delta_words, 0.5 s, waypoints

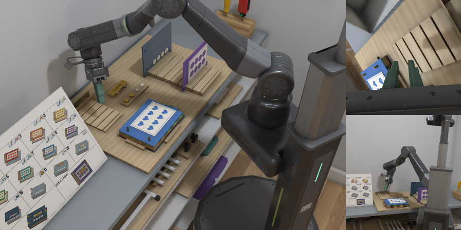R -266 1057 1179, 15 87 -48, -42 49 76, 17. Base. Camera 1961, 0 69 72, 100 1 0

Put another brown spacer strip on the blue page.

R left 73 down 16 away 37 tipaway 19 ccw 23 tipleft 12 B500500500
